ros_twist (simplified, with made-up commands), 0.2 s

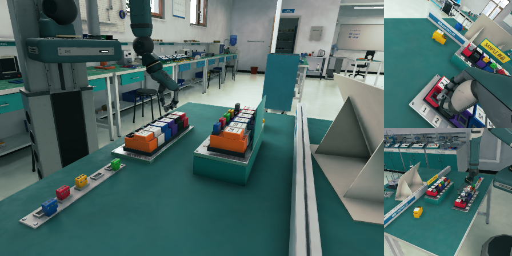R 353 252 885, -22 3 -98, 89 42 -18, 11, tips 16 32 124, 22 57 125, 4 58 125. Base. Camera 1078 -354 1128, -65 68 -34, 71 70 3

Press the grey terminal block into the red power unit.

twist: {linear: {x: -0.004, y: 0.009, z: -0.008}, angular: {x: 0.02, y: -0.03, z: 0.04}}
gripper: {position: 0.000}
thumb: {thumb_x: 0.000, thumb_y: 0.000, thumb_z: 0.000}
index: {index_x: 0.000, index_y: 0.000, index_z: 0.000}
middle: {middle_x: 0.000, middle_y: 0.000, middle_z: 0.000}
cmd_vel: {linear: {x: 0.000, y: 0.000}, angular: {z: 0.00}}
